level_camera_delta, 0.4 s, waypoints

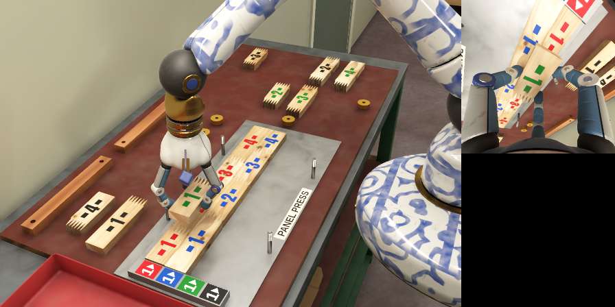R -99 620 743, -5 100 3, -90 -6 43, 53, tips 0 -36 147, 28 17 145, -29 18 146. Base. Camera 722, -2 58 81, 100 3 0

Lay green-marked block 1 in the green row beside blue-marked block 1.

R553520414499502499485t500507498i498496500m503494499 B500500500
